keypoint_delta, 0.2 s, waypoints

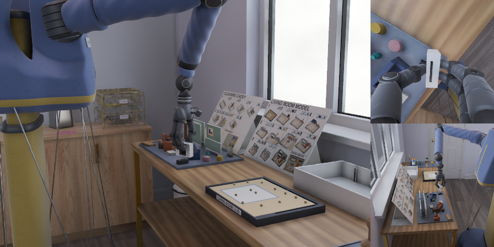R -12 407 1753, -2 100 -3, -62 -4 -78, 21, tips 0 -22 176, 15 21 178, -15 21 178. Base. Camera 508, 0 18 98, 100 2 0

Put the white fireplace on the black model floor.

R535499447488500490515501508t500512496i500490496m500490496 B500500500
